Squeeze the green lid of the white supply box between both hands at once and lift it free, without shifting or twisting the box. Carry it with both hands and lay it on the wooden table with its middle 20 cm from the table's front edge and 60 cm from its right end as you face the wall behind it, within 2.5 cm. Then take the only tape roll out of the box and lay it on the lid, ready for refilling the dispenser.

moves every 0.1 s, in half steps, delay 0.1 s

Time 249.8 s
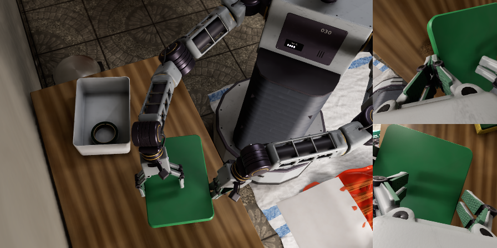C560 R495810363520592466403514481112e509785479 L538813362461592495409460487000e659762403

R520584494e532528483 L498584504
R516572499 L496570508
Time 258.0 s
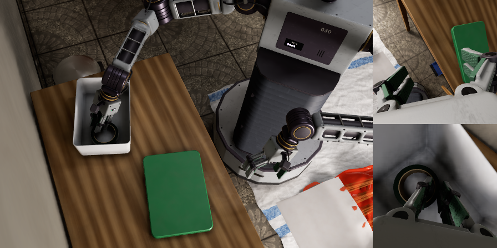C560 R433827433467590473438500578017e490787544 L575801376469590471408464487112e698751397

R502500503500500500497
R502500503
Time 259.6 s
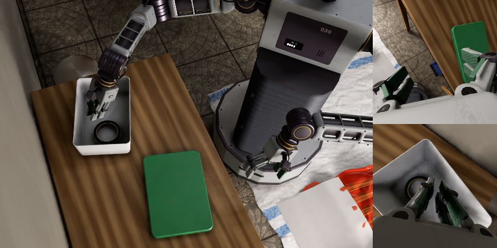C560 R434807434467591473437500578016e489782542 L575800376469590471408464487112e698751397

R512530506504500495500
R510534508505500494526
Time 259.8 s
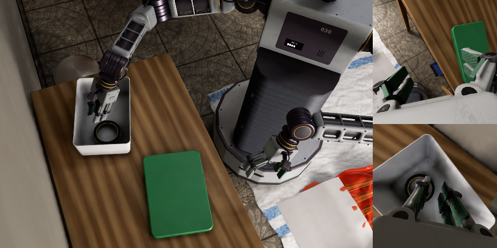C560 R435811434469592475437500578047e489783542 L575800376469590471408463487112e698751397

R509534506504500495500
R506532505502500496500
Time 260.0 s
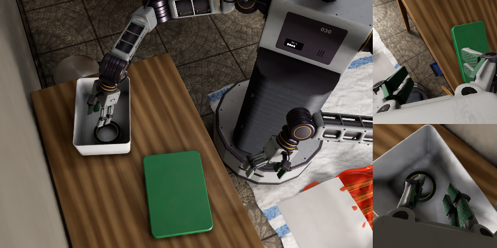C560 R436815434471593476437500578054e489784542 L575800376469590471408464487112e698751397

R503522505
R503512505502500499500
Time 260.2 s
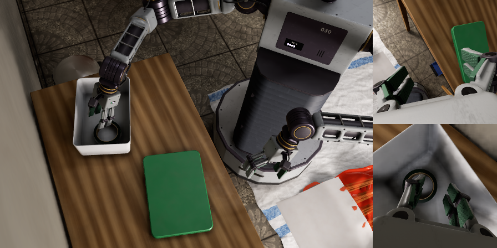C560 R436817434472593477437500578054e489784542 L575800376469590471408464487112e698751397

hold
hold
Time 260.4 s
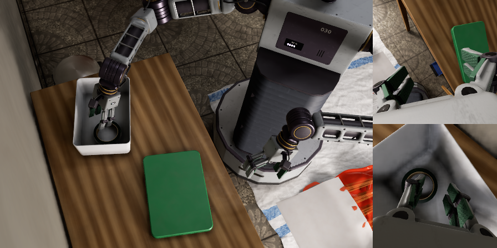C560 R436818435472593478437500577054e489785542 L575800376469590471408464487112e698751397

hold
R502514503
R502530503500502500500
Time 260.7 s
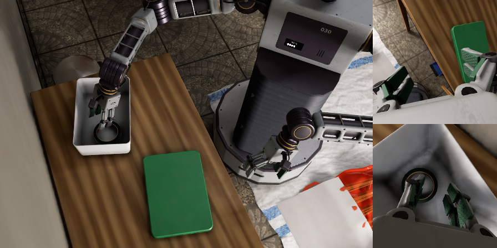C560 R436818435472593477437500577054e489785542 L575800376469590471408463487112e698751397

R501538504
R501538504
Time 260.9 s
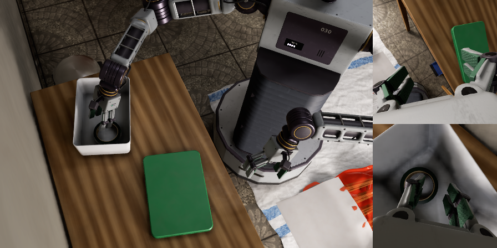C560 R436822435472593478437500578054e490786542 L575800376469590471408463487112e698751397

R503532505
R503524505
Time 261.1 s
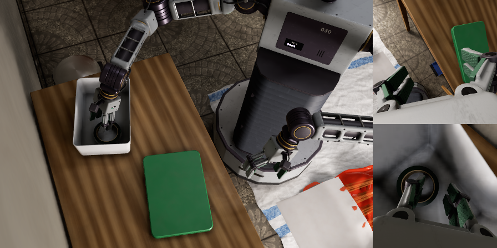C560 R436826435472594478437500578054e490787542 L575800376469590471408464487112e698751397

R502512503
hold
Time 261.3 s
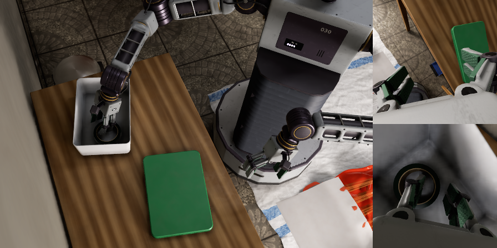C560 R436828435472593478437500578054e490787543 L575800376469590471408464487112e698751397

hold
R502498503498500501460
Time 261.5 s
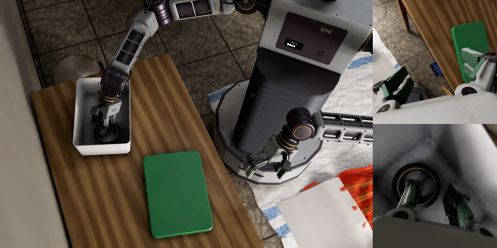C560 R436829435472593478437500578054e490787543 L575800376469590471408464487112e698751397

R502498503498500501460
R502500506500502500460
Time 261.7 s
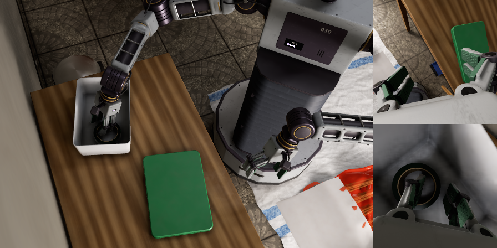C560 R436829435472593477437500578041e490787543 L575800376469590471408464487112e698751397

R502500506500502500469
R502500503
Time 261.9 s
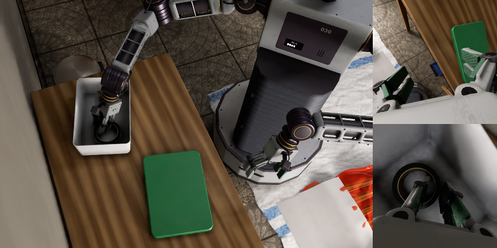C560 R436829435472593478438500578022e490787543 L575800376469590471408464487112e698751397

hold
R502496503
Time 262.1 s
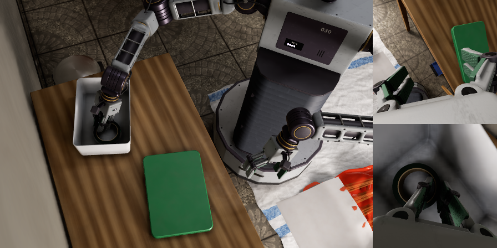C560 R436829435472593478438500578021e490787543 L575800376469590471408463487112e698751397

R502482503
R502462503
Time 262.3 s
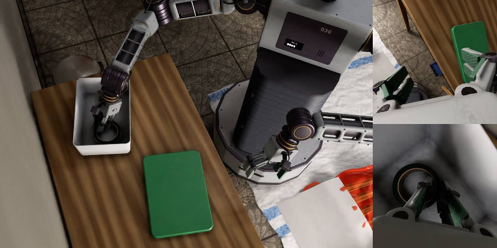C560 R436826435472593478438500578021e490786543 L575800376469590471408464487112e698751397

R502440503
R502426503
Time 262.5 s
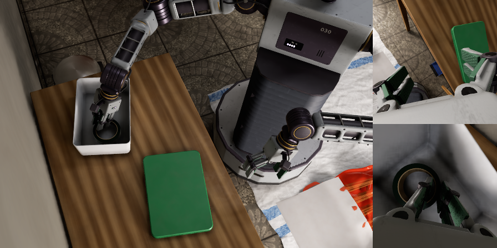C560 R436821435472593478438500578021e490785542 L575800376469590471408464487112e698751397

R502418503
R502416503
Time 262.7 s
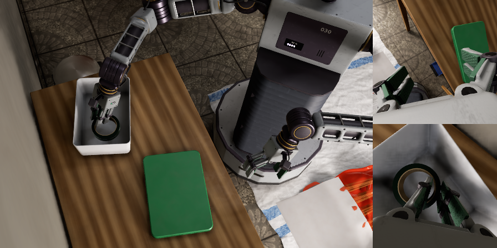C560 R436813435472593478438500578021e489783541 L575800376469590471408464487112e698751397

R502424503
R502438503
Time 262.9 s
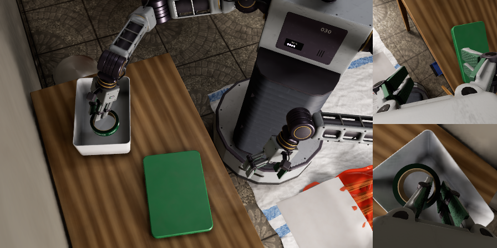C560 R436802435472593478438500578021e488781539 L575800376469590471408464487112e698751397

R502464503
hold
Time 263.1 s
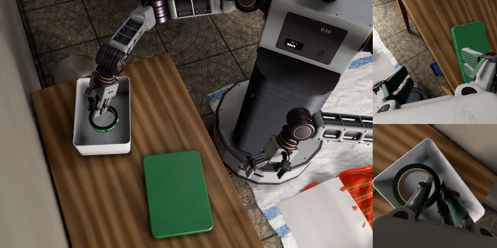C560 R436799435472593478438500578021e488780538 L575800376469590471408463487112e698751397

hold
hold
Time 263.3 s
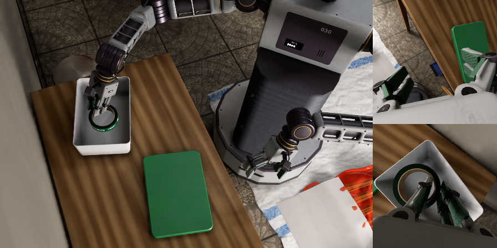C560 R436800435472593478438500578016e488781538 L575800376469590471408464487112e698751397

hold
R520492486
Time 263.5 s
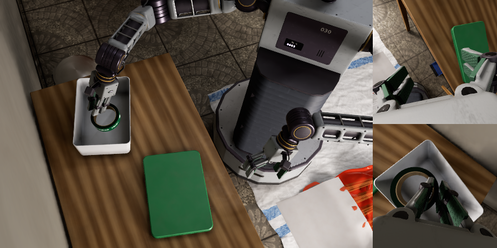C560 R436800435472593478438500578016e488780538 L575800376469590471408464487112e698751397

R539486468
R556484454498494501490
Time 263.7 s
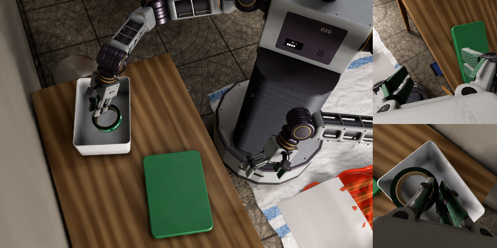C560 R439798431472593478438500578016e488782534 L575800377469590471408464487112e698751397

R565486446500488500500e511526432
R573492437499486498500
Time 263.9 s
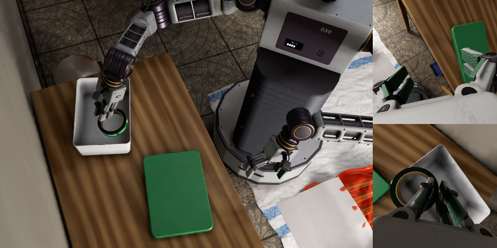C560 R446797425473593477434500575015e489783529 L575800376469590471408464487112e698751397

R579498431499484498500
R581502430498482501500
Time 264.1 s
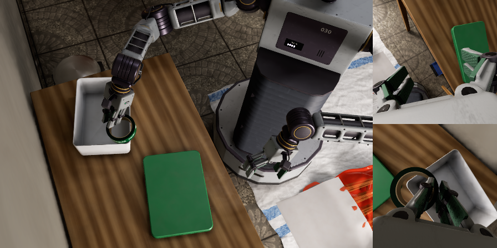C560 R454797418475593475430500572015e490785522 L575800376469590471408464487112e698751397

R582504429498482501500
R582510429500482500500
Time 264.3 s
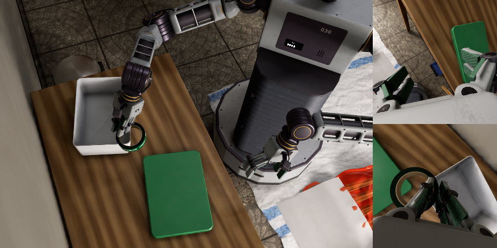C560 R465797408476593473424500565015e492787516 L575800376469590471408464487112e698751397

R581518430499482498500
R578528434497482499500
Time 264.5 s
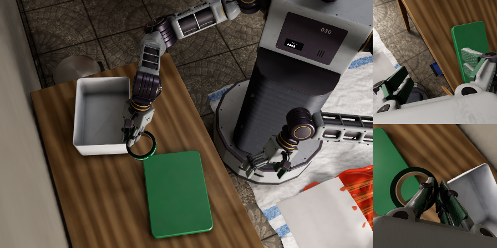C560 R471799402478593472421500561015e494788510 L575800376469590471408464487112e698751397

R575538436498482501500
R573544437500482500500e534524440
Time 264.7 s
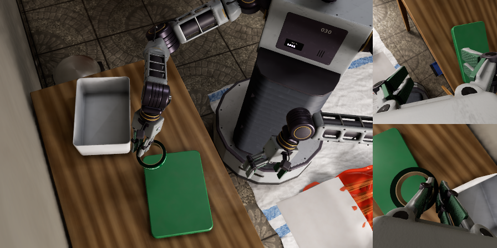C560 R479803394480593470417500556015e496790505 L575800376469590471408464487112e698751397

R572548438499482498500
R568552444499488498500
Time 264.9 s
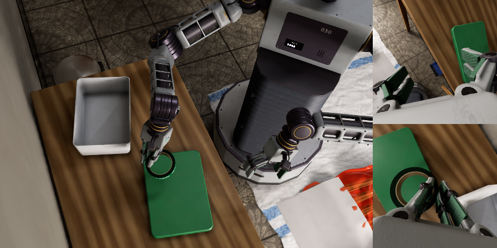C560 R487809387482594469413500550015e500793499 L575800376469590471408464487112e698751397

R560550449498494501500
R549548459498496501500
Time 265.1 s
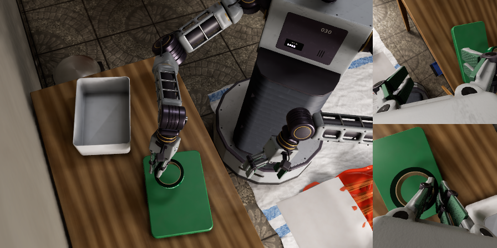C560 R493814381483593469412500548015e503795495 L575800376469590471408464487112e698751397

R537544469
R525538483
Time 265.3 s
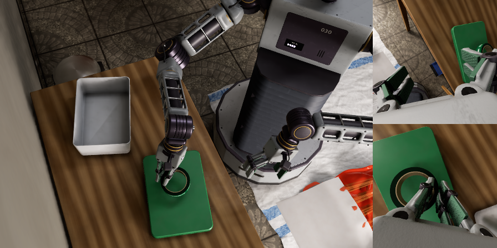C560 R497819377483593468412500547015e505797493 L575800376469590471408464487112e698751397

R514530493
R508522497
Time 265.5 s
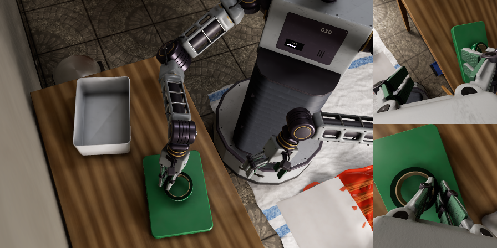C560 R498823376483593468412500547015e506798492 L575800376469590471408464487112e698751397

R506516501
R504512502
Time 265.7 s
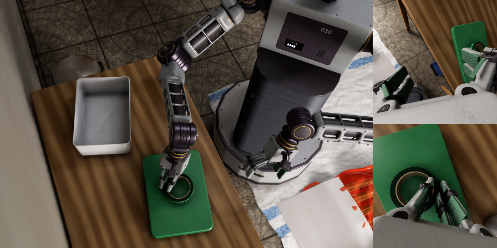C560 R499824376483593467412500547015e506798493 L575800377469590471408463487112e698751397

hold
hold
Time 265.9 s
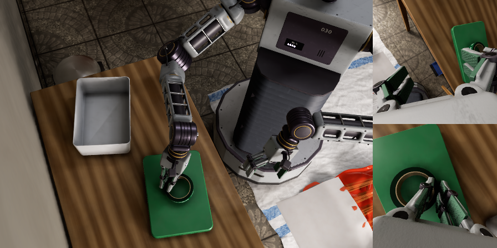C560 R499824376482593467412500547015e506798493 L575800377468590471408463487112e698751397

R501502502500500500500
hold
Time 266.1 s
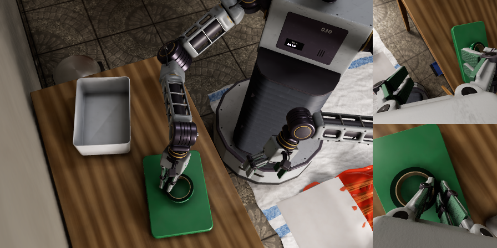C560 R499824376482592466412500547015e506799493 L575800376469590471408463487112e698751397

hold
hold
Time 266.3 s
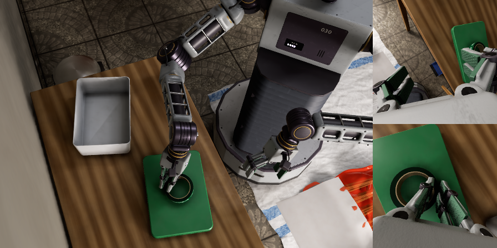C560 R499824376482592466412500547015e506799493 L575800376469590471408464487112e698751397

hold
R502500503500500500500
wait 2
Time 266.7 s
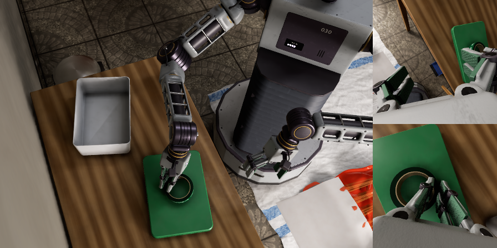C560 R499824376482592466412501547015e506799493 L575800376469590471408464487112e698751397

hold
R503500501500500500528
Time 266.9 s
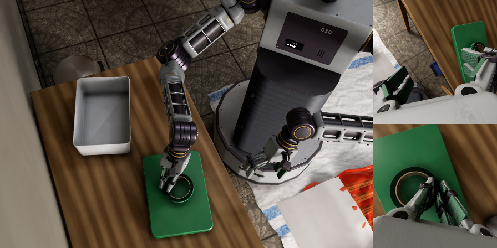C560 R499824376482592466412501547015e506799493 L575800376469590471408464487112e698751397

hold
hold
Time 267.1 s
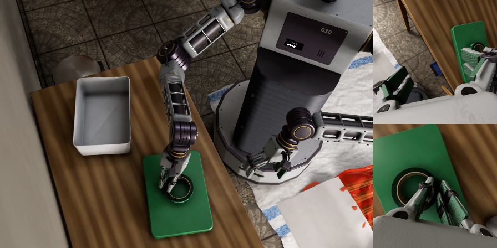C560 R498824376483592466412501547032e506799493 L575800376469590471408464487112e698751397

hold
R504496502
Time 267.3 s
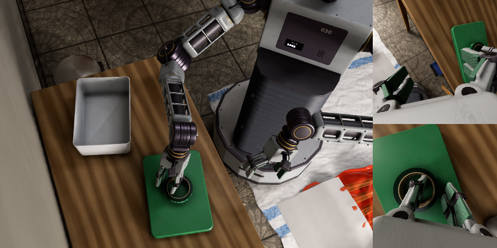C560 R498824376483592466412501547044e506799493 L575800376469590471408464487112e698751397

R504482502504500499500
R502466503504500499504
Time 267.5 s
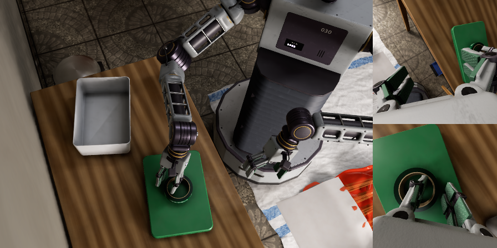C560 R499822376483593467412500547043e506798492 L575800376469590471408464487112e698751397

R505446504
R506434508500500500520
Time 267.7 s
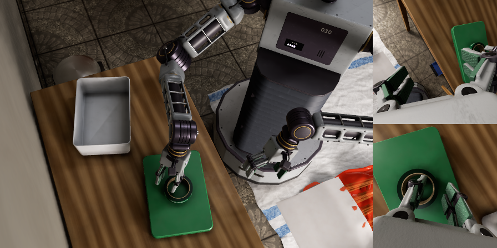C560 R499817376483593468412500547047e506796491 L575800376469590471408464487112e698751397

R509432516
R510440522502500499530
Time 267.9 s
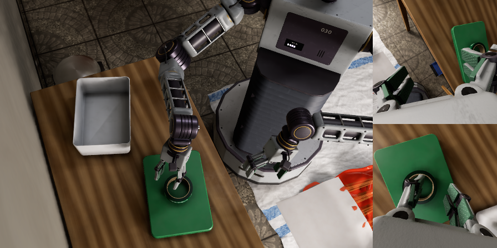C560 R499809377483593468412500547067e505793491 L575800376469590471408463487112e698751397

R515448529
R519454531500500500527
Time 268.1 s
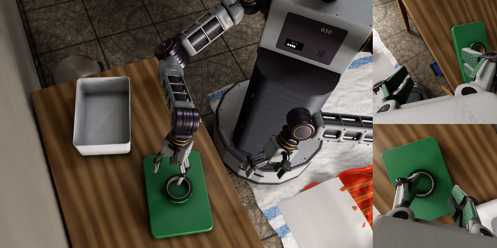C560 R501802381484593468412501547088e503791491 L575800376469590471408464487112e698751397

R520460532
R518464534501502502519
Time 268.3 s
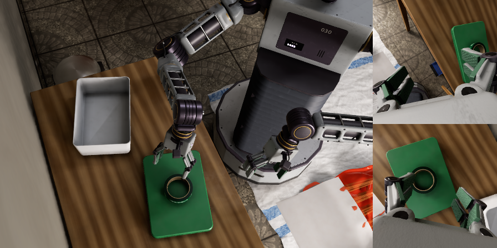C560 R502799384483593467412501547102e502791492 L575800376469590471408463487112e698751397

R516470530
R513478523e487478506
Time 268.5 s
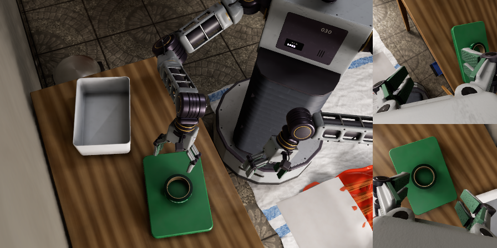C560 R504796387482593468412500548112e501790493 L575800376469590471408463487112e698751397

R508488512
hold
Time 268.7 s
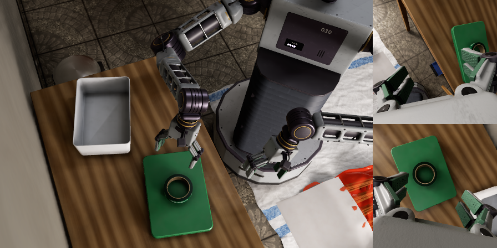C560 R505794388482593468412500548112e500787495 L575800376469590471408463487112e698751397

hold
hold
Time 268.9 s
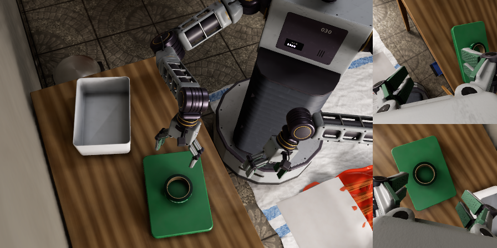C560 R505794388482593468412500548112e500787495 L575800376469590471408464487112e698751397

hold
hold
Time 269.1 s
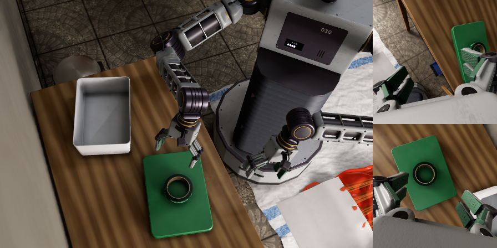C560 R505794388482593468412500548112e500787495 L575800376469590471408464487112e698751397

hold
hold
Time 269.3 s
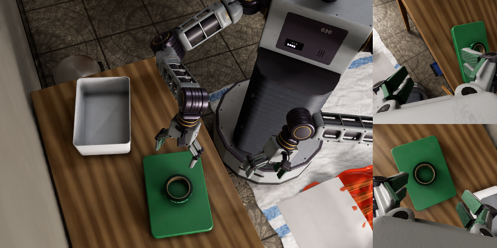C560 R505794388483593468412500548112e500787495 L575800376469590471408464487112e698751397

hold
hold
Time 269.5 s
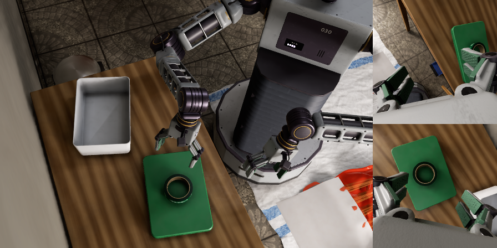C560 R505794388483593468412500548112e500787495 L575800376469590471408464487112e698751397

hold
hold
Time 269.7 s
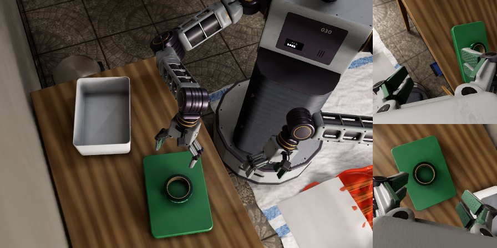C560 R505794388483593468412500548112e500787495 L575800376469590471408464487112e698751397

done
